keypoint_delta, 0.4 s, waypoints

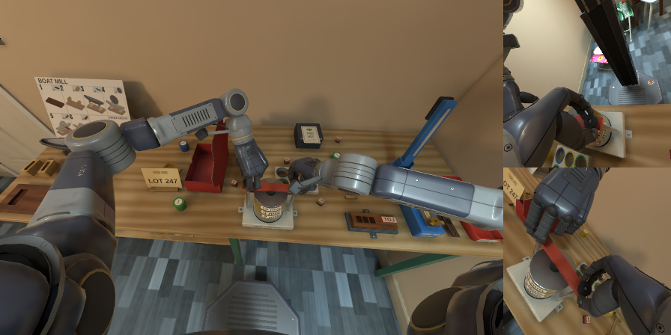R 141 502 310, 0 100 0, -32 0 95, 25, tips 15 26 124, 23 67 125, 6 66 126, -10 43 56, -22 42 51. L -12 501 322, -1 100 0, -48 0 88, 25, tips 16 -25 124, 24 -66 125, 6 -64 125, -10 -43 56, -22 -42 51. Base. Camera 712, 0 80 60, 100 0 0

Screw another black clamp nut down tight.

R500499499529500510473500491t500496500i500504500m500506499r500496506l500498503 L500500499473500487524501515t499503500i500495500m500494500r500501504l500502505 B500500500
